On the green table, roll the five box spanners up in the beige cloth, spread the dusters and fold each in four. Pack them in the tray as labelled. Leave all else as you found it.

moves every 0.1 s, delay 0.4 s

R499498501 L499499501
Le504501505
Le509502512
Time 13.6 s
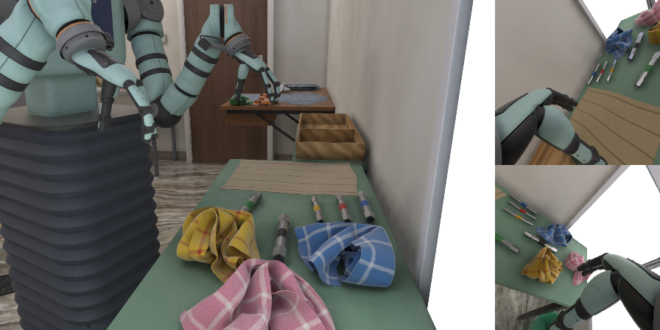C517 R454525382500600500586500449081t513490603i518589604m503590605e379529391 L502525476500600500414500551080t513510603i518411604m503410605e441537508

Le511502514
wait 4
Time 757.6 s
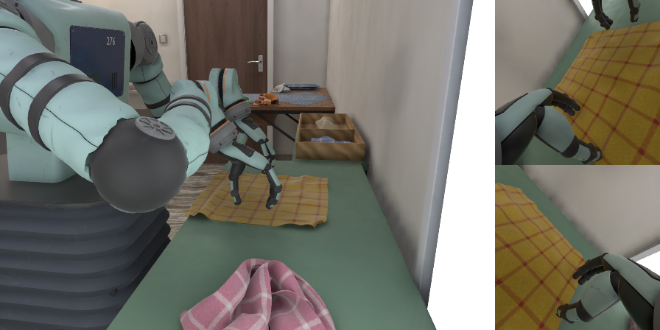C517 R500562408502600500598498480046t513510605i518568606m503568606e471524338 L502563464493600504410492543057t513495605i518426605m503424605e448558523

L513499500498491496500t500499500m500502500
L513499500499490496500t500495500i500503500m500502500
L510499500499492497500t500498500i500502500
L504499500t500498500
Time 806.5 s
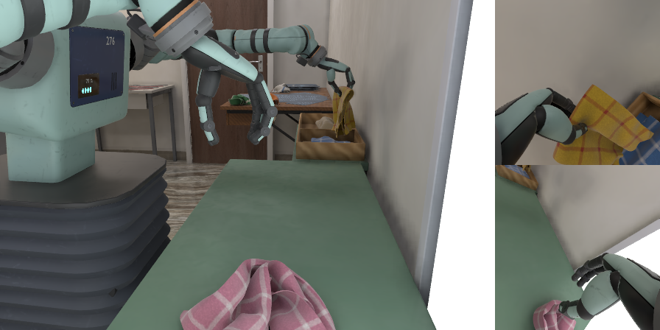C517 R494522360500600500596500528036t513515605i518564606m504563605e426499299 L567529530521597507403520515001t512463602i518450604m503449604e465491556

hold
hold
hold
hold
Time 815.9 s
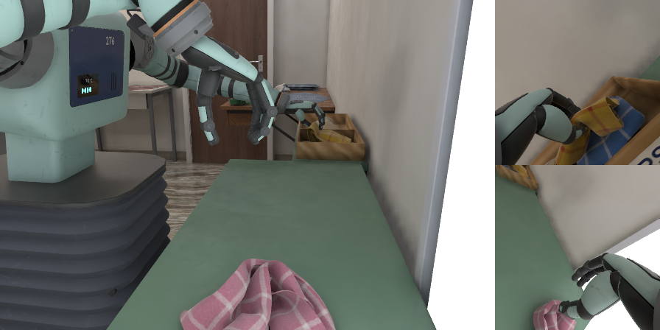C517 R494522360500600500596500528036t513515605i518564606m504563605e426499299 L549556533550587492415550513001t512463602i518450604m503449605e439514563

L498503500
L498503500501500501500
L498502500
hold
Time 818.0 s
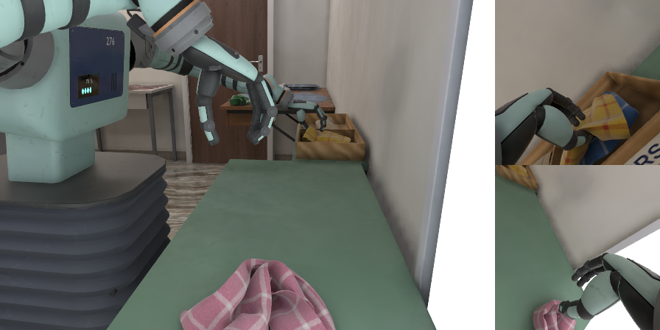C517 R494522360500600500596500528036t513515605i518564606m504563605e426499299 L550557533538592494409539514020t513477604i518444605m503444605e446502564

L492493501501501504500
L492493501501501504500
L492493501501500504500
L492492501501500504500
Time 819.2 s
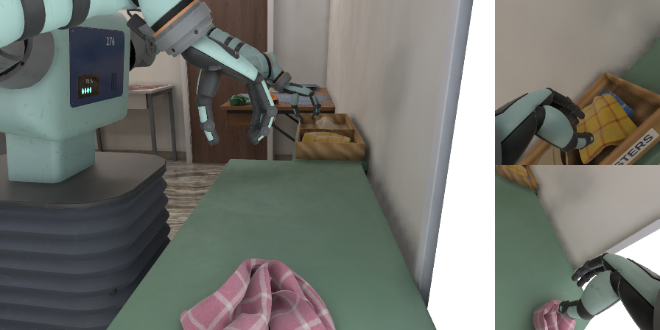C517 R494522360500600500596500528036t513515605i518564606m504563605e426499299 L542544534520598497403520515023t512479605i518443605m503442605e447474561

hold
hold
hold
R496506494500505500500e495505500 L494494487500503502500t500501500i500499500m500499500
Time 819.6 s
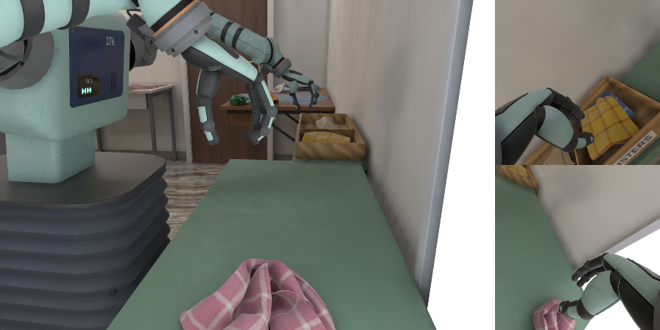C517 R494522360500600500596500528036t513515605i518564606m504563605e426499299 L540538535514599498402515515023t512479605i518443605m503442605e446469560

R494514489500509501500 L489491475501506503500t500502500i500498500
R492517487500511502500 L487490471502507503500
R492518487500512502500 L488490470501507504500t500502500m500498500
R493517488499511502500 L488490471500507504500i500499500
R494516488499511502500 L488490471501507503500i500499500
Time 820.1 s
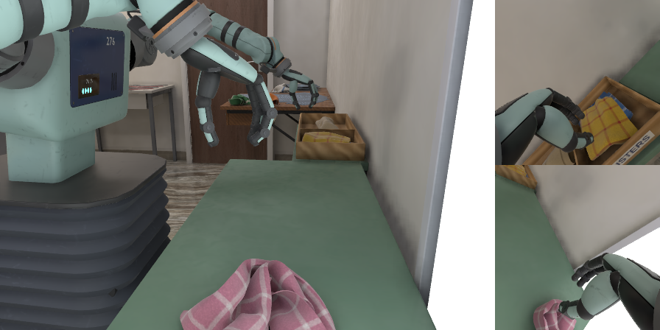C517 R493524359500600500597500523036t513515605i518564606m504563605e423501298 L539537531512599497402513518024t512479605i518442605m503442605e446468559

R493516488500511501500 L488491472501507503500t500501500i500499500
R493517489500511501500 L489491471500507504500
R494516490499511501500e496508501 L489493469500507503500
R495514492499511501500 L489496467500506501500
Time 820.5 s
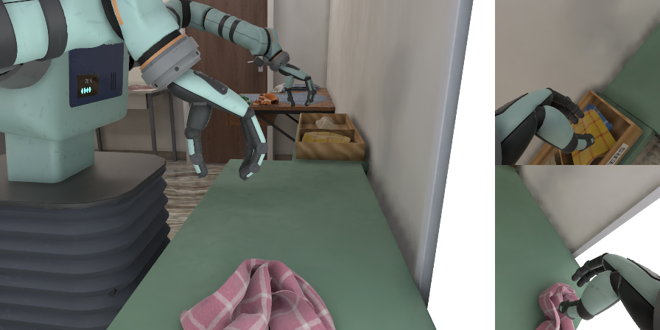C517 R490533353496600500600504503036t513515605i518564606m504563605e418500298 L533533516506600499405507530028t512481604i518440605m503440605e447469560

R496514494500510500500 L489497466500506501500
R496514494500510500500t500499500m500501500 L489497465500506501500
R495514494500510500500 L489498465500506501500
R496514494500510500500 L489498465500506501500
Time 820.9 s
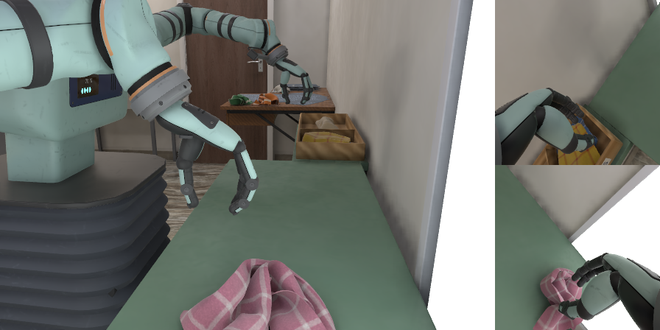C517 R488541348495600501599505486036t513515605i518564606m504563605e415503298 L528530502503600499408503539029t512482604i518440605m503440605e451478561

R496514493500510500500 L489497466500506501500
R496514493500510500500i500501500 L489497466500506501500
R496514494499511500500 L488498465500506501500
R496513494499510500500 L489498468500506500500
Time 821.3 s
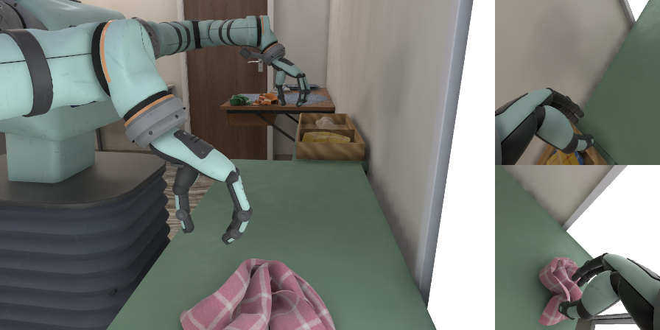C517 R486547346495600502596505473037t513515605i518564606m504564606e413506298 L524530489501600499412501547029t512482604i518440605m503440605e460488559

R497507497 L494498481
R498501499500502499500 L497498494
L498498500
R498498501500500500500
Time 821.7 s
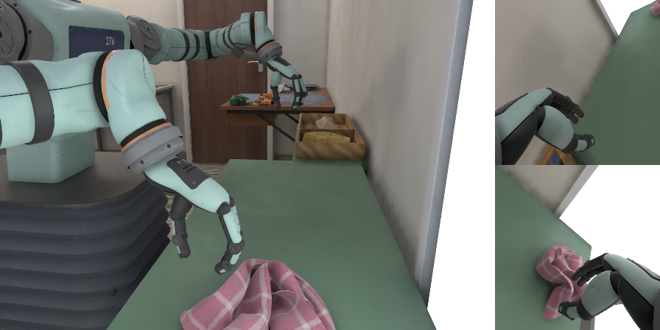C517 R485555343495600502590505456038t513514605i518565606m504564606e413510299 L519529472500600500417500556029t512482604i518440605m503440605e471495553

hold
R500499500
hold
hold
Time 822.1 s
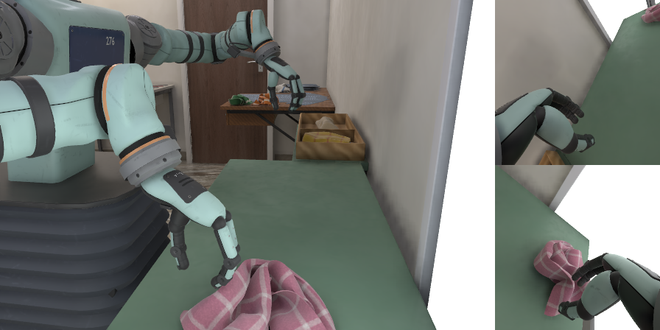C517 R485556343496600502589505454038t513514605i518565606m504564606e412511299 L519529470500600500417500556029t512482604i518440605m503440605e472496552

L499500501
hold
hold
hold
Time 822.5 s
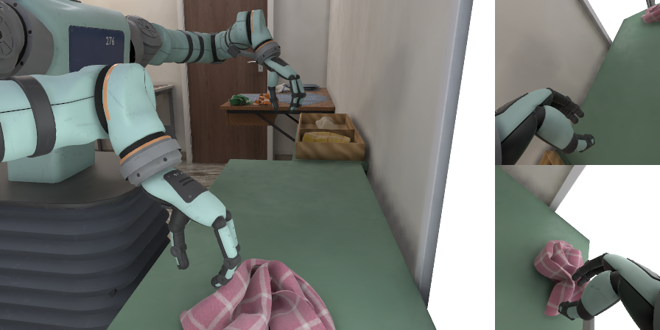C517 R485556342496600502589505455038t513514605i518565606m504564606e413511299 L519529470500600500417500556029t512482604i518440605m503440605e472496552

R499499499499507499500t500501500i500499500m500499500
R498499497499515499500
R498500497499517499500t500506499i500496499m500498499
R498500498498517498500t500502500i500498500m500498500
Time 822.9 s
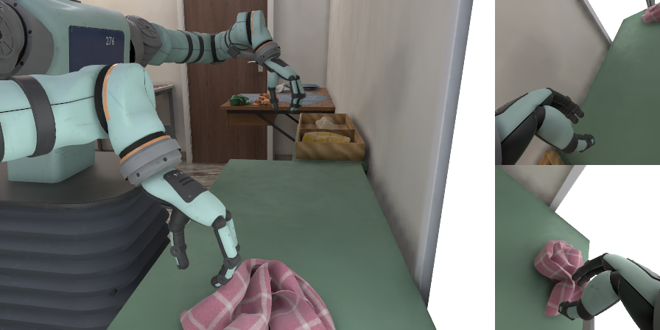C517 R485556343496600502589505455038t513514605i518565606m504564606e413511299 L519530470500600500417500556029t512482604i518440605m503440605e472496552

R497500498498518498500t500504500i500497500m500498500
R497500497498518499500t500500501i500499500
R498499497498517499500t500503500i500497500m500499500
R499500498498516499500t500499500i499500500
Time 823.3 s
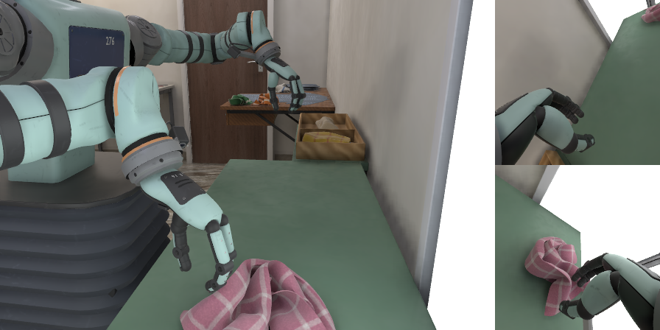C517 R484556341498600501575502434032t513518604i518562605m504562605e417513300 L519530470500600500417500556029t512482604i518440605m503440605e472496552

R499504499499510499500e509507504
R499507499i500501500e500511504
R498509500 L499498500
R498510500
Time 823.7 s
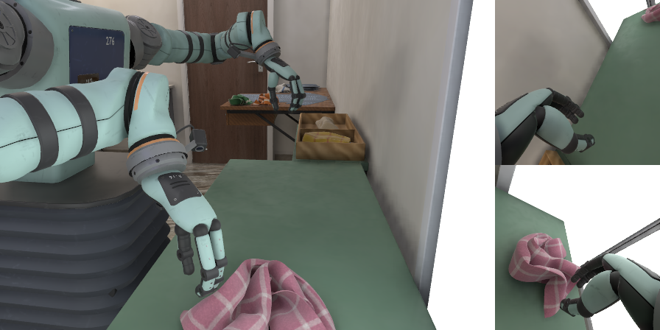C517 R484557340501600499554498416029t513519605i518560605m504561605e424515301 L519530470500600500417500556029t512482604i518440605m503440605e472496552

R499509500
R500509500
R500510500
R499509500
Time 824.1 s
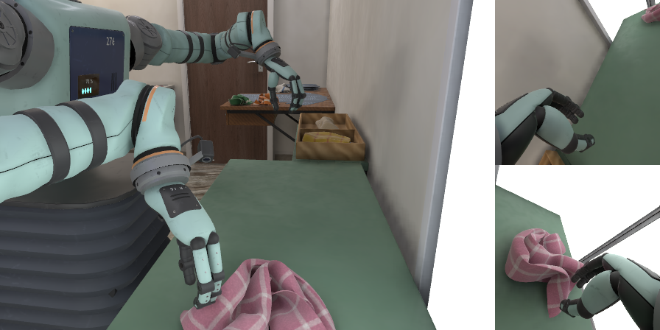C517 R484561340501600499553498415031t513518605i518561605m504561605e423519302 L519529470500600500417500556029t512482604i518440605m503440605e472496552

R498509501
R499509501
R499505500
hold
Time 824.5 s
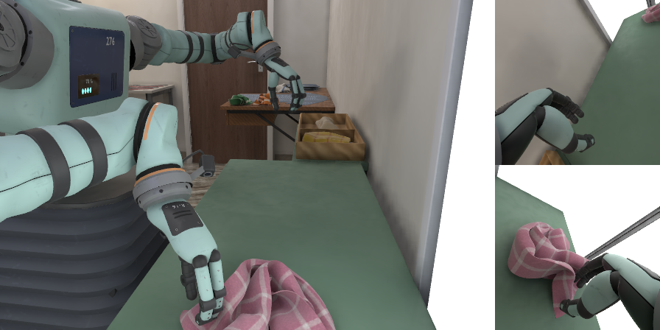C517 R484566340501600499553498415031t513518605i518561605m504561605e422522303 L519529470500600500417500556029t512482604i518440605m503440605e472496552

hold
hold
hold
R499500500
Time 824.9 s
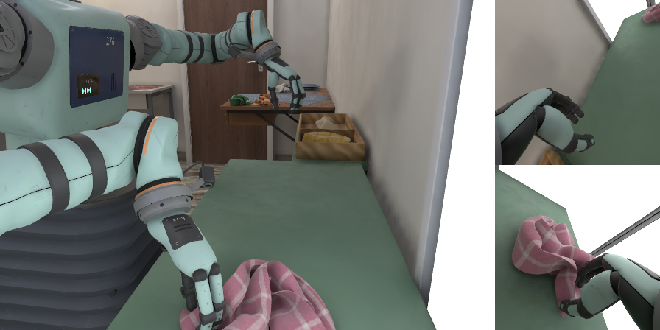C517 R484569340501600499553498415031t513518605i518561605m504561605e421524304 L519529470500600500417500556029t512482604i518440605m503440605e472496552

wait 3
R500500500t500501500
Rt500506499i500496499m500498499
Rt501512498i500493499m500496499
Rt501515497i500491498m500495499
R499500500t501510498
Rt500503500i500497500
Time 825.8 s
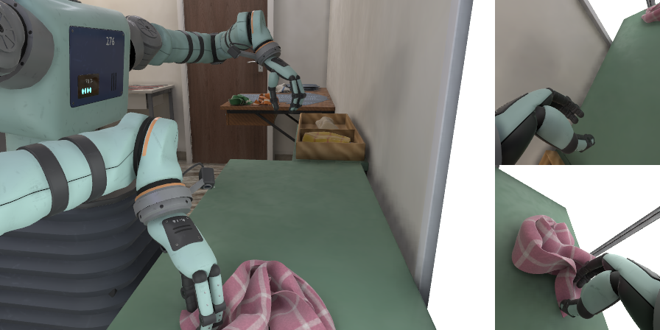C517 R484569340501600499553498415030t512518605i518561605m504561605e421524304 L519529470500600500417500556029t512482604i518440605m503440605e472496552

Rt500498501i500500501
Rt499496501i500501501m500499501
R499500500
Rt500497501
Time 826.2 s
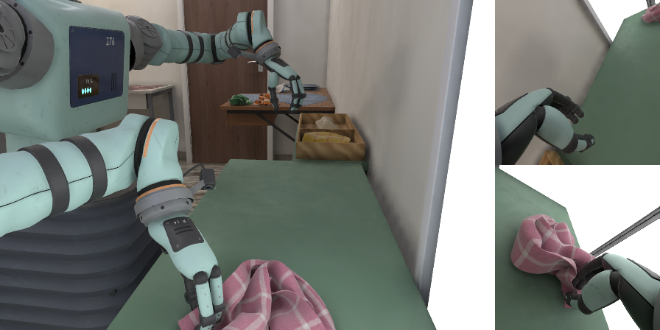C517 R484569340501600499553498415010t514531602i518552604m504556604e421524304 L519529470500600500417500556029t512482604i518440605m503440605e472496552

Rt500497501i500501501
Rt500496501i500502501
R499500500t500494501i500504500m500502500
Rt500493501i500505500m500503500
Ri500505501m500503501
R499499500t499494501i500504501
Rt500497501i500502501
Rt500498501i500499500m500499500
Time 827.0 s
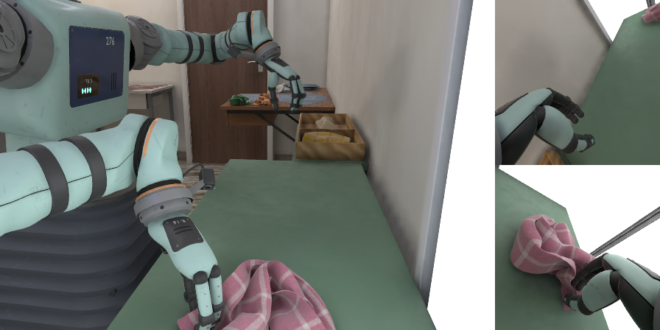C517 R484569340501600498553498415018t513525604i518556605m504557605e421524304 L519529470500600500417500556029t512482604i518440605m503440605e472496552

Rt500501500i500497500m500497500
Rt500507498i500494498m500498499
R500500499t501514496i500490497m500496498
Rt501516495i500490497m500495498
R499499500t501510497i500494498m500497499
Rt501504499i499497499
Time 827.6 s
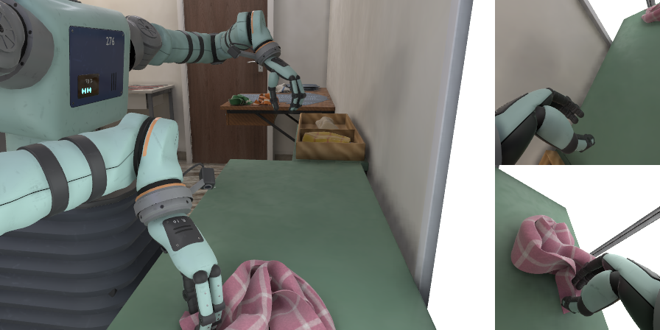C517 R484569340501600499553498415020t513523604i518556606m504556605e421524304 L519529470500600500417500556029t512482604i518440605m503440605e472496552

R499500500t501500501i499499500m500500501
Rt500498501i500500501m500501501
Rt500497501i500501501
R499500500t500497501m500500501
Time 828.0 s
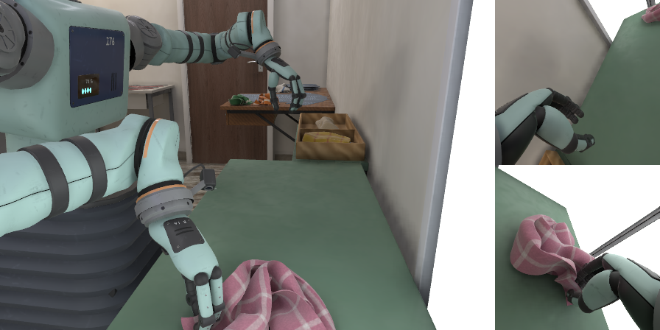C517 R484569339501600499553498415003t513535601i518549604m504552603e421524304 L519529470500600500417500556029t512482604i518440605m503440605e472496552

Rm500500501
Rt500497501i500502501m500501501
hold
Rt500497501
hold
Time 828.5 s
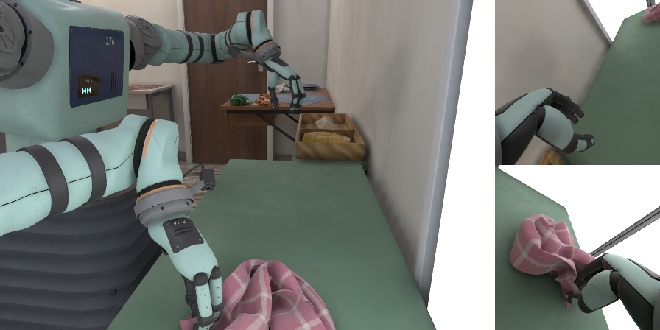C517 R484569339501600498553498415007t513531603i517549604m504552604e421524304 L519529470500600500417500556029t512482604i518440605m503440605e472496552

Rt500499500i500501500
R499500500t501504499i500498499m500499500
Rt501509497i500494498m500497499
Rt502512496i500492497m500496498
R499499500m500497499
hold
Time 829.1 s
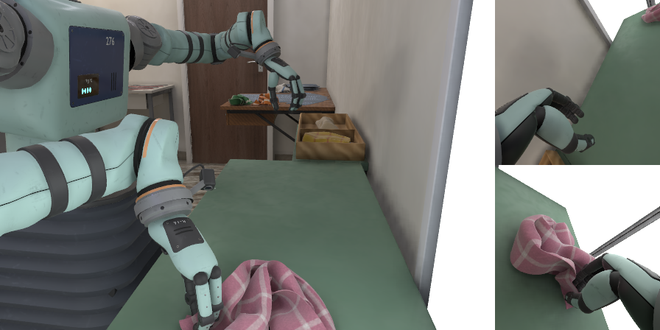C517 R484569339501600498553498415007t513531603i517549604m504552605e421524304 L519529470500600500417500556029t512482604i518440605m503440605e472496552

hold
Rt502509497m500498500
R499500501i499493498
Ri499492498
Rt502510496m500498499
R499500500m500497499
Ri500491497
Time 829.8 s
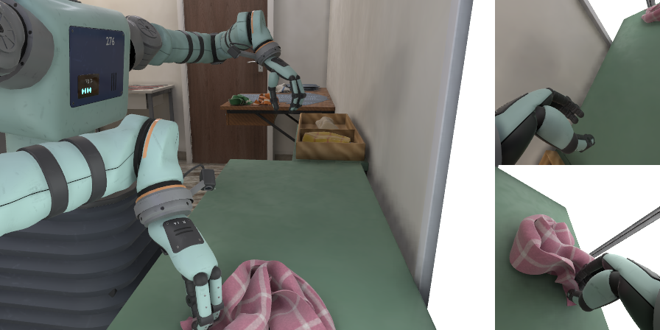C517 R484569339501600498553498415000t512535603i517547605m504547604e421524304 L519529470500600500417500556029t512482604i518440605m503440605e472496552

R499500500
hold
Rt502511496
hold
R499498501
R500492502500499500500t502512496m500497499
R501486502500498500500
R500482503501498500500i499491496
R500481503501498501500t502512495i499490496m500496499
R500482503501498501500
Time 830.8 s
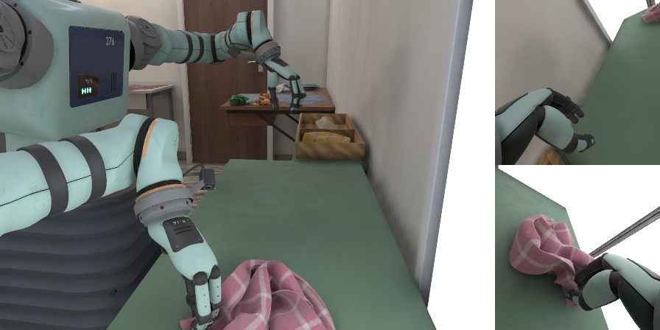C517 R484568340501600498554498416000t512535603i518547605m504547604e422524304 L519529470500600500417500556029t512482604i518440605m503440605e472496552

R501481503500497500500
R505478508500494500500
R508474514500490500500
R509473516500489500500
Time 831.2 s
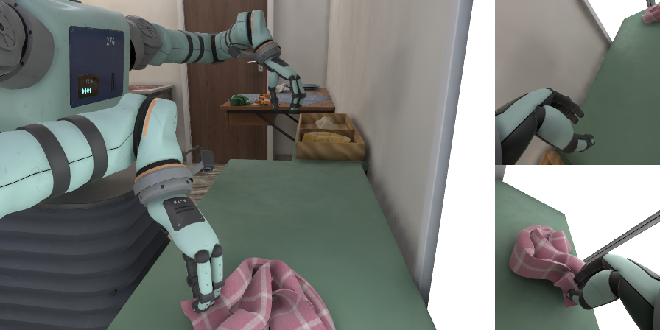C517 R485561341500600500556500417000t512535603i518547605m503547605e424519303 L519529470500600500417500556029t512482604i518440605m503440605e472496552

R510472516500488500500
R510472516500488500500e518493504
R509472516501488500500e517494505
R509472516501488500500e517491504
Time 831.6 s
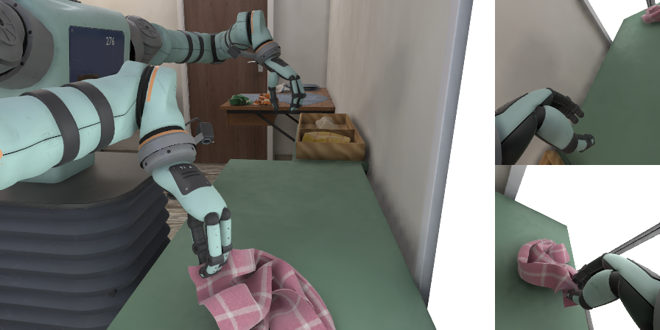C517 R487552345500600499565499424000t512535603i518547605m503547605e430514302 L519529470500600500417500556029t512482604i518440605m503440605e472496552

R510472517500488500500e520485504
R510471520500489500500e523479505
R510470522501489500500
R511470523501489500500
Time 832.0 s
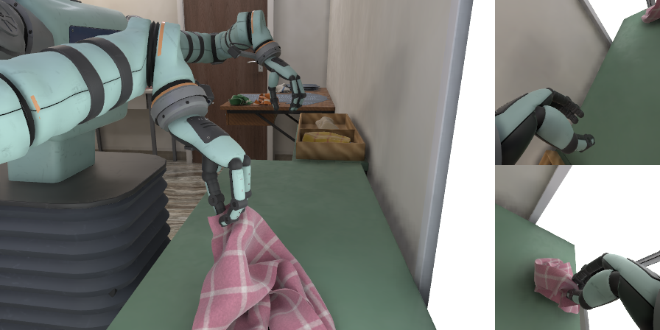C517 R492540352500600500578500437000t512535603i518547605m503547605e438510304 L519529470500600500417500556029t512482604i518440605m503440605e472496552

R511470523500489500500
R510470523500489500500
R510470523501488500500
R510469523501488500500e520484513
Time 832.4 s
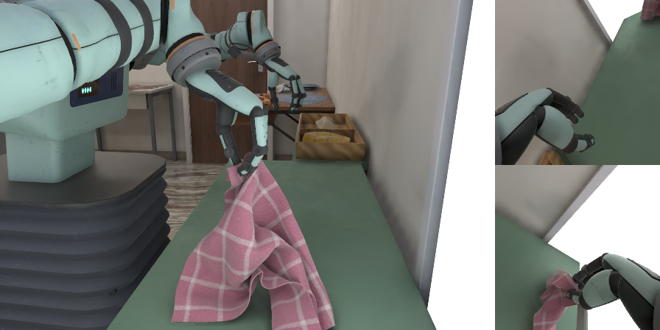C517 R497527361500600500588500452000t513535603i518547605m503547605e448501307 L519529470500600500417500556029t512482604i518440605m503440605e472496552

R510469523500489499500
R510470523501489499500
R510471523501489500500
R509474520500491500500
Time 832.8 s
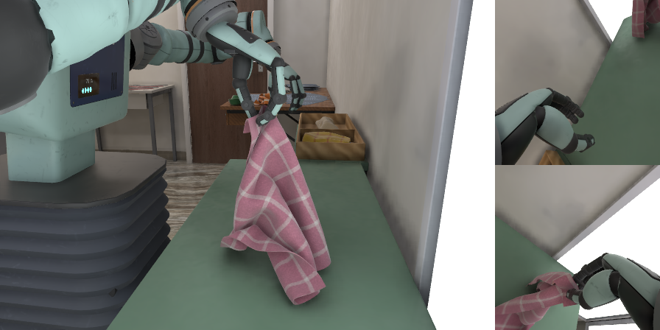C517 R502514371499600500595501468000t513535603i518547605m503547605e458492313 L519529470500600500417500556029t512482604i518440605m503440605e472496552

R507477517500493499500e516495516
R505479516501493499500
R506479517501493499500
R506478517500493499500
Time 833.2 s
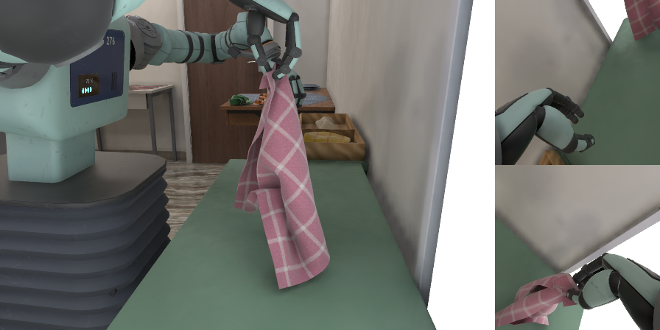C517 R508502382499600499599501484000t513535603i518547605m503547605e467486320 L519529470500600500417500556029t512482604i518440605m503440605e472496552

R505479516500493500500
R506479516500494500500
R506479516500494499500e509489516
R506479516501493499500e508491515
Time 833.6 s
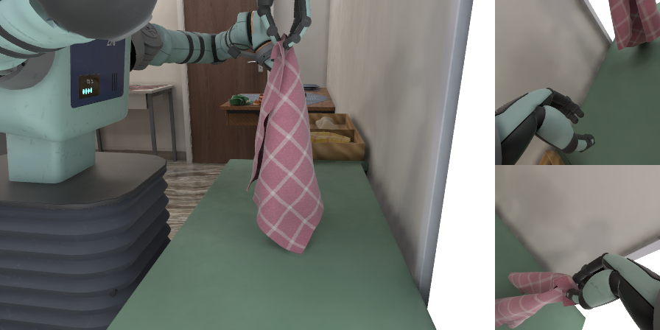C517 R511492390500600499600500496000t513535603i518547605m503547604e472482327 L519529470500600500417500556029t512482604i518440605m503440605e472496552

R505480515501493500500
R502488509
R500495502500499499500
hold
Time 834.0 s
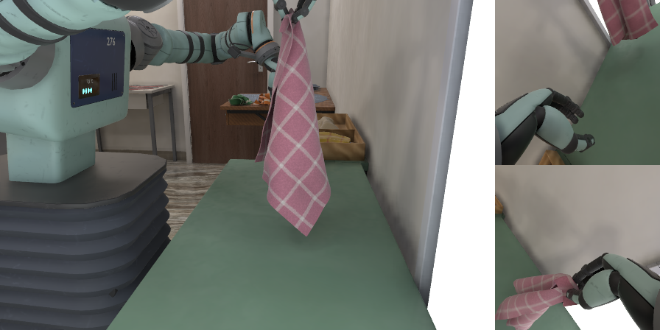C517 R514484397500600499600500505000t513535603i518547605m503547604e476476334 L519529471500600500417500556029t512482604i518440605m503440605e472496552

R498499499
hold
hold
hold
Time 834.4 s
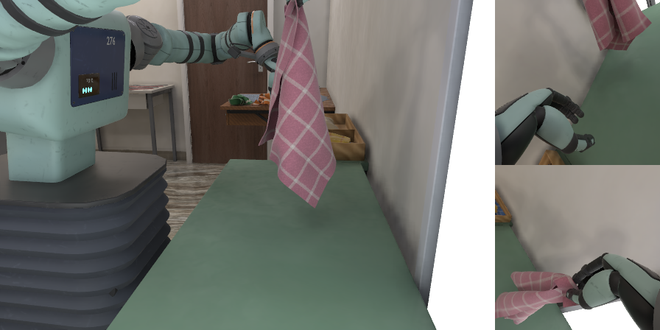C517 R516480400500600499599500510000t513535603i518547605m503547604e477475336 L519530471500600500417500556029t512482604i518440605m503440605e472496552

hold
hold
hold
hold
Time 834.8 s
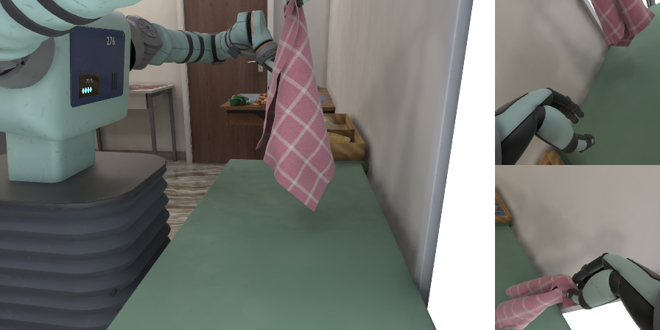C517 R516480401500600500599500510000t513535603i518547605m503547604e477475336 L519529471500600500417500556029t512482604i518440605m503440605e472496552

hold
hold
hold
hold
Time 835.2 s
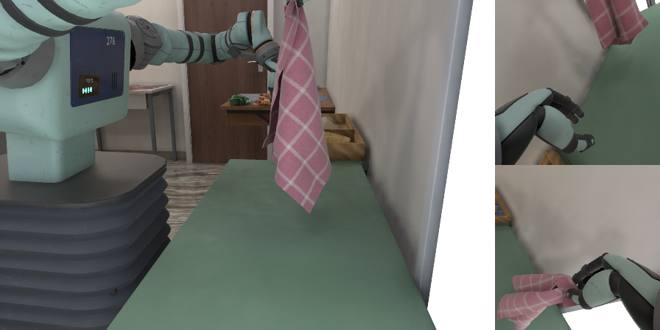C517 R516480400500600500599500510000t513535603i518547605m503547604e477475336 L519529471500600500417500556029t512482604i518440605m503440605e472496552

hold
hold
hold
hold
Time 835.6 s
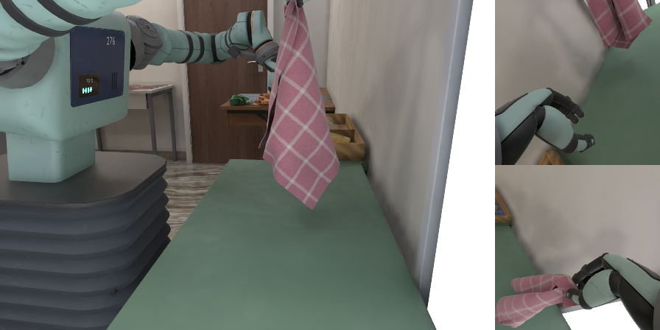C517 R516480400500600500599500510000t513535603i518547605m503547604e477475336 L519529471500600500417500556029t512482604i518440605m503440605e472496552

hold
hold
hold
hold
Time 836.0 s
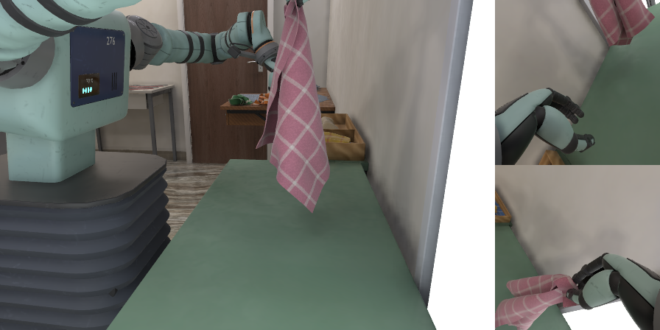C517 R516480400500600500599500510000t513535603i518547605m503547604e477475336 L519529471500600500417500556029t512482604i518440605m503440605e472496552

hold
hold
hold
hold
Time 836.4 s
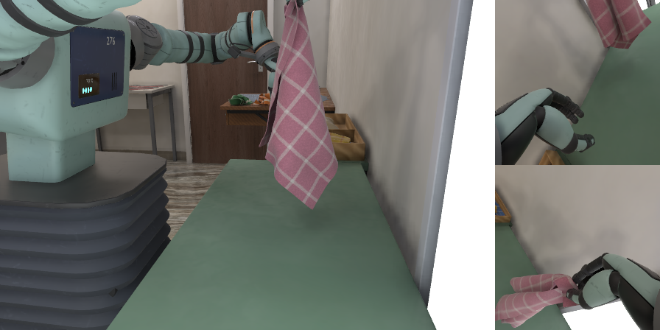C517 R516480400500600500599500510000t513535603i518547605m503547604e477475336 L519529471500600500417500556029t512482604i518440605m503440605e472496552

hold
hold
hold
hold
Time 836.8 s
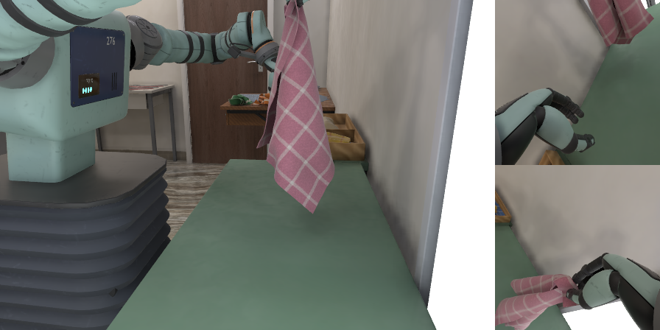C517 R516480400500600500599500510000t513535603i518547605m503547604e477475336 L519529471500600500417500556029t512482604i518440605m503440605e472496552

hold
hold
hold
hold
